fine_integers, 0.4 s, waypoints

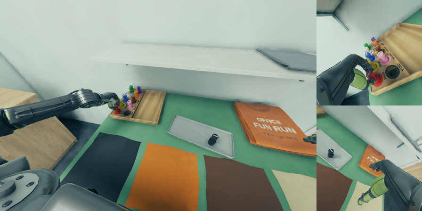R 342 -358 224, 0 0 -100, 100 0 0, 96, tips 15 -12 123, 21 106 124, 4 106 125, -13 107 122, -28 104 102. L 474 422 74, 20 3 -98, -96 -17 -21, 20, tips 15 -28 124, 24 -61 126, 6 -63 125, -10 -43 56, -22 -42 51. Base. Head 18 42. Camera 99 26 512, 71 23 -67, 31 -95 0
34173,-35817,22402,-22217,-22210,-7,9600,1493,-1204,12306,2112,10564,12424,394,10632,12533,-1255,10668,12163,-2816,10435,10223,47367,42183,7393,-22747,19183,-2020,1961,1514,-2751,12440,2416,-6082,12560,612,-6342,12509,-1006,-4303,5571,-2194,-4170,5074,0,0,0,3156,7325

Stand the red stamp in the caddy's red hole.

34168,-35813,22405,-22207,-22202,1,9600,1492,-1200,12307,2112,10562,12425,393,10631,12533,-1256,10666,12164,-2816,10434,10224,47356,42159,6792,-22758,19176,-2022,498,1674,-4243,12045,2274,-5362,12342,598,-5717,12284,-1018,-4329,5558,-2118,-4083,5144,10,-2,1,3151,7325
